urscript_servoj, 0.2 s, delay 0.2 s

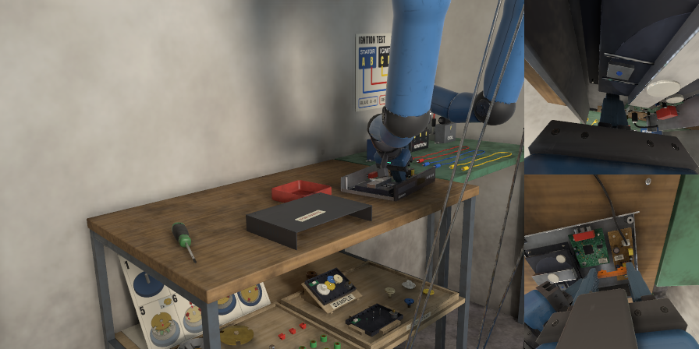R joints 7 8 96 0 -104 -16, 480 -265 80, 0 0 -100, 16 -99 0, 52. L joints -43 16 67 25 -57 -47, 430 -214 24, 10 -57 -82, 99 16 0, 0. Torso joints 734. Base. Camera -465 1035 427, 76 -61 -24, -63 -77 -4
servoj([0.1220, 0.1368, 1.6741, -0.0026, -1.8124, -0.2797]) # right
rq_move(115) # right
servoj([-0.7453, 0.2800, 1.1760, 0.4346, -0.9927, -0.8174]) # left
rq_move(255) # left
set_torso([0.734])
set_base([0.000, 0.000, 0.0000])

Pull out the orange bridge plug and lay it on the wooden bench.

servoj([0.2228, -0.0593, 1.9193, -0.0025, -1.8638, -0.3806]) # right
rq_move(142) # right
servoj([-0.7457, 0.2854, 1.1568, 0.4345, -0.9833, -0.8210]) # left
rq_move(254) # left
set_base([0.000, 0.000, -0.0003])
